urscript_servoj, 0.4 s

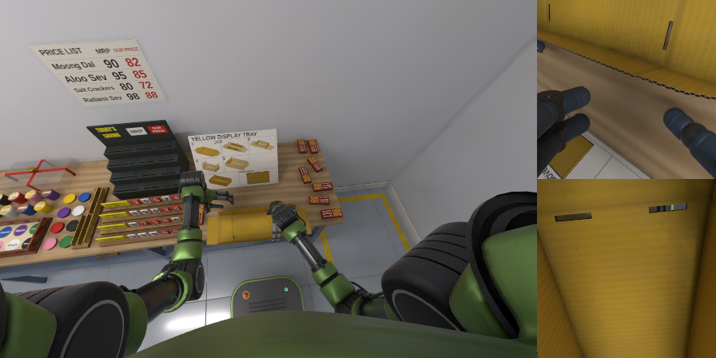R joints -25 -14 101 -14 -48 -146, 417 -69 46, 1 14 -99, -100 1 -1, 126, tips 0 -88 137, 12 88 138, -12 88 138. L joints 1 9 84 -2 -94 -88, 517 144 89, 0 -62 -79, -6 78 -62, 56, tips 0 37 145, 12 -36 147, -12 -36 147. Torso joints 774. Base. Camera 102 -8 945, 52 -6 -85, -12 -99 0
servoj([-0.4326, -0.2368, 1.7546, -0.2493, -0.8337, -2.5416]) # right
rq_move(0) # right
set_thumb([0.000, -0.088, 0.137]) # right
set_index([0.012, 0.088, 0.138]) # right
set_middle([-0.012, 0.088, 0.138]) # right
servoj([0.0133, 0.1509, 1.4675, -0.0308, -1.6486, -1.5390]) # left
rq_move(142) # left
set_thumb([0.000, 0.037, 0.145]) # left
set_index([0.012, -0.036, 0.147]) # left
set_middle([-0.012, -0.036, 0.147]) # left
set_torso([0.774])
set_base([0.000, 0.000, 0.0000])

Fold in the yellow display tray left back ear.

servoj([-0.4324, -0.2351, 1.7509, -0.2454, -0.8371, -2.5440]) # right
set_thumb([0.000, -0.079, 0.141]) # right
set_index([0.012, 0.080, 0.142]) # right
set_middle([-0.012, 0.079, 0.142]) # right
servoj([-0.0076, 0.0591, 1.4957, -0.0356, -1.6428, -1.4869]) # left
set_index([0.012, -0.035, 0.147]) # left
set_middle([-0.012, -0.035, 0.147]) # left
